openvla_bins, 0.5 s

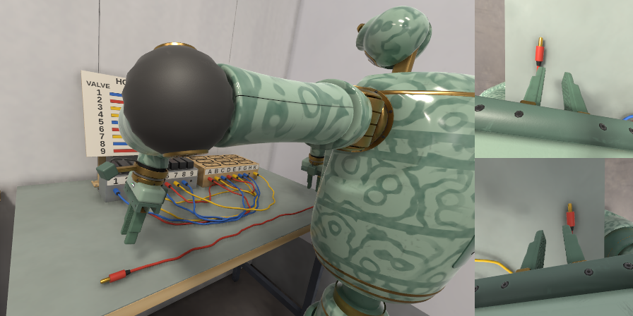R 328 125 987, 3 91 42, 72 27 -64, 27. L -228 159 484, -35 94 7, -58 -28 77, 27. Base. Camera 378, 15 -96 -23

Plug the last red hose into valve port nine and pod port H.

140 149 119 125 146 133 62 124 148 109 130 112 126 62 128 128 128
